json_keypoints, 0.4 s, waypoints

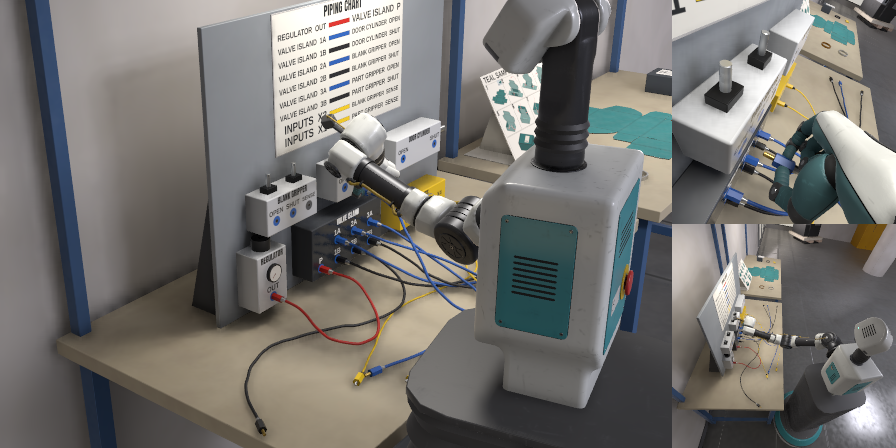R 533 -601 209, 30 -6 -95, -19 -98 0, 1, tips 19 35 105, 19 58 107, 7 45 62, -10 44 56, -22 42 51. Base. Camera -238 1096 963, 41 -82 -40, -90 -44 -1
{"arm": {"points": [496.9, -594.7, 323.1, 534.7, -590.9, 208.8, 530.6, -611.7, 208.7], "thumb": [19.1, 35.4, 104.9], "index": [18.6, 57.8, 107.0], "middle": [6.8, 45.5, 62.2], "ring": [-9.8, 43.6, 55.6], "little": [-22.2, 42.0, 50.6]}, "base": [0.0, 0.0, 0.000]}

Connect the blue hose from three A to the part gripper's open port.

{"arm": {"points": [509.5, -596.1, 319.2, 547.5, -593.7, 204.9, 543.6, -613.3, 205.0], "thumb": [20.5, 52.4, 94.4], "index": [22.0, 41.5, 98.7], "middle": [6.8, 45.5, 60.7], "ring": [-10.8, 44.1, 54.1], "little": [-22.2, 42.5, 49.6]}, "base": [-0.1, 0.0, 0.000]}
